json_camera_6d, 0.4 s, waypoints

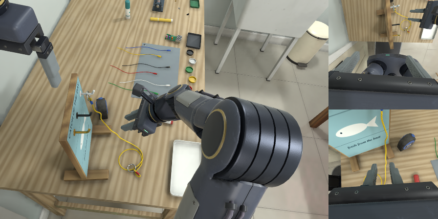R -115 41 724, -72 27 64, 21 -80 56, 28. L -245 -63 395, -11 55 83, 98 19 1, 110. Camera 1589, 11 -55 -83
{"right": {"position": [-0.115, 0.041, 0.724], "rotation": [-0.664, -0.537, -0.520, 0.205, -0.800, 0.564], "gripper": 0.028}, "left": {"position": [-0.245, -0.063, 0.395], "rotation": [0.153, -0.813, 0.562, 0.982, 0.189, 0.007], "gripper": 0.110}}

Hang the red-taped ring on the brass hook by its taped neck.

{"right": {"position": [-0.097, 0.121, 0.736], "rotation": [-0.801, -0.592, -0.090, 0.463, -0.707, 0.534], "gripper": 0.028}, "left": {"position": [-0.245, -0.063, 0.396], "rotation": [0.153, -0.814, 0.560, 0.982, 0.189, 0.007], "gripper": 0.110}}
